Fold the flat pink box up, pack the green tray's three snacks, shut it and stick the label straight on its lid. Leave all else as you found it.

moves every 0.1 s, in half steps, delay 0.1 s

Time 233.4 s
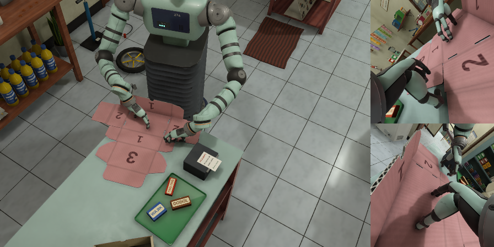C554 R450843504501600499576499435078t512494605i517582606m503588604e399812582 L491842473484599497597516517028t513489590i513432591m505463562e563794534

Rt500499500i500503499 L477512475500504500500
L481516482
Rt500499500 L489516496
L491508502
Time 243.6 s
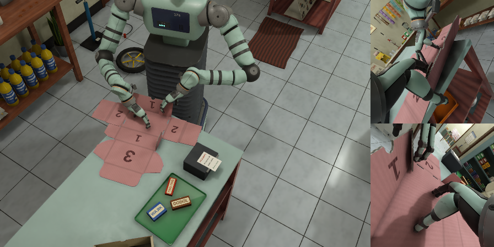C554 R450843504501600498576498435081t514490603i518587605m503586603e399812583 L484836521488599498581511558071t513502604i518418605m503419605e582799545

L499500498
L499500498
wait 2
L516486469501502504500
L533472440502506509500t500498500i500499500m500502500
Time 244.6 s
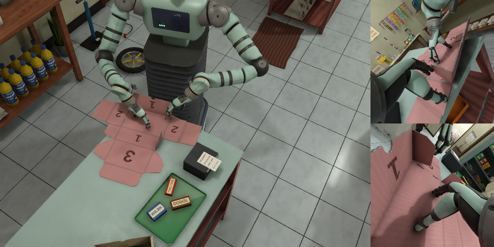C554 R450843504501600498576498435081t514490604i518587605m503586603e399812583 L495827508478598496583521551058t513494605i518424606m503422605e594784546

L542472492482488512500t500501499i500502499m500507500
L549502497482476512500t499500499i500504499m500511500
L553516498482472512500t500497500i500510500e533554582
L554518500482472512500t500496500i500504500m500505500e526562589
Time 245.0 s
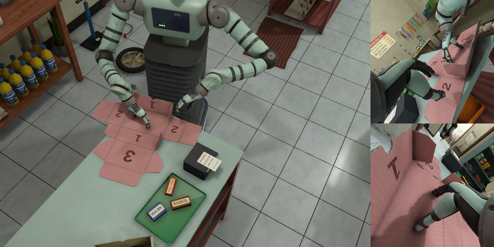C554 R450843504502600498576498435081t514490604i518587605m503586603e399812583 L505822506471593479575536556044t513488605i517431606m503433605e603789560

L554518500479472512500t500499500i500502500e517562594
L551518500479470512500t501486498i500508499m500505499
L551518500482470512500t500499500i500503500m500501500
L548516499483472511500t500494499i500506499m500503499
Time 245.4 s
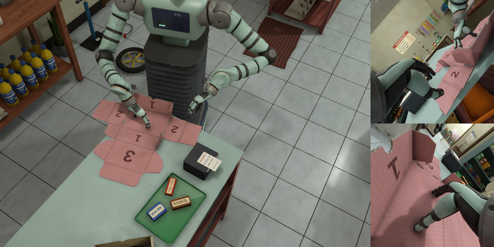C554 R450843504501600498576498435081t514490604i518587605m503586603e399812583 L517826505468586460557551564030t513481604i517438605m503438605e605802581

L530510499489482506500t499505500i500498500m500499500
L510504500496492501500t500504500m500499500
L500502497
L499502498500500500500
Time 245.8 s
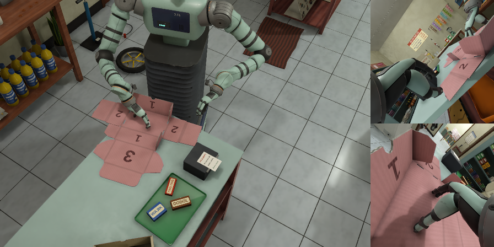C554 R450843504501600498576498435081t514490604i518587605m503586603e399812583 L522827505470582451548558566033t513483604i517438605m503437605e603807589

hold
hold
L498524491491488505500
L496550483483474508500
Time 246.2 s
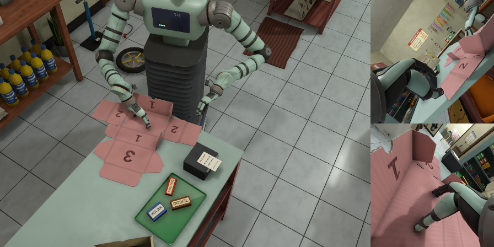C554 R450843504501600498576498435081t514490604i518587605m503586603e399812583 L523828505470581449547559566035t513484604i517437605m503437605e600811592

L495568481481472508500
L494574479482476507500
L489548470491486505500
L487514462
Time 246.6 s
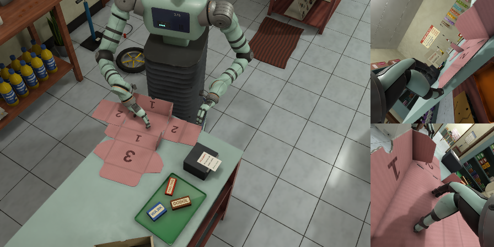C554 R450843504501600498576498435081t514490604i518587605m503586603e399812583 L522843500476572435531570565035t513485604i517437605m503437605e578827604

L492484471
L494464489
L487452500500504500500
L475446505500506500500
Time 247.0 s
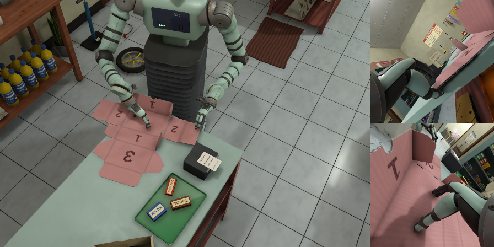C554 R450843504501600498576498435081t514490604i518587605m503586603e399812583 L520838495476571434531570565035t513485604i517437605m503437605e579826598

L468446505502508499500
L464450506502512499500
L459456507502516499500
L454460509503518497500t500498501e521480447
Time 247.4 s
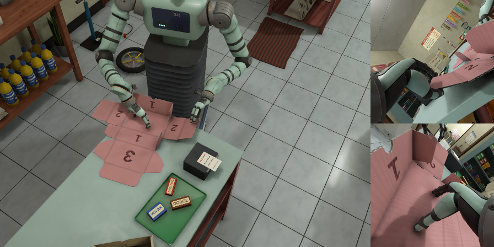C554 R450843504501600498576498435081t514490604i518587605m503586603e399812583 L512827497472572437536569562036t512486604i517437605m503437605e583824590

L449466510505520496500e521476440
L448472512506524495500
L446478513506528495500t501498500
L445482511507532497500t502498500
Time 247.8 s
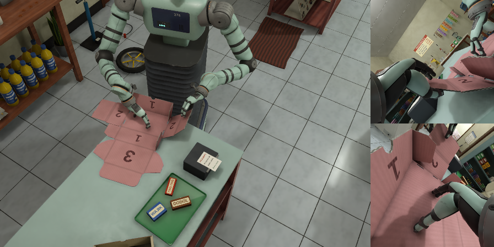C554 R450843504501600498576498435081t514490604i518587605m503586603e399812583 L501820500464575445549566558035t512485605i517437605m503437605e587817577

L443482513510532497500
L444480514515530496500
L446482516515526496500
L450486515512522496500t502499499
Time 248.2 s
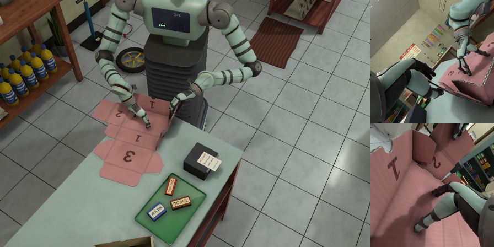C554 R450843504501600498576498435081t514490603i518587605m503586603e399812583 L488817503456580460563559550034t512484605i517437605m503437605e588808560

L466490509509514498500
hold
hold
L507500499t503498500
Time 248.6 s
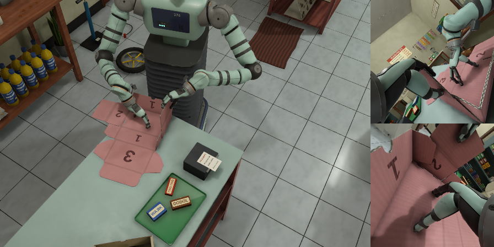C554 R450843504501600498576498435081t514490603i518587605m503586603e399812583 L483816505454583468568556547035t512485604i517437605m504437605e587805555

L541506490498488501500
L574514486498478501500
L581516504502476499500
L567510526508478491500
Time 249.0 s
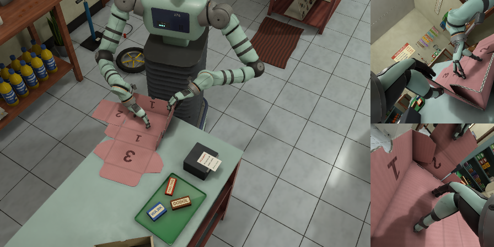C554 R450843504501600498576498435081t514490603i518587605m503586603e399812583 L494818504457583463563556554034t514484604i517437605m504437605e594806565

L518494535516486485500
L472480533519494479500t499501500
L471482518513498484500t498501500
L489492506505500493500
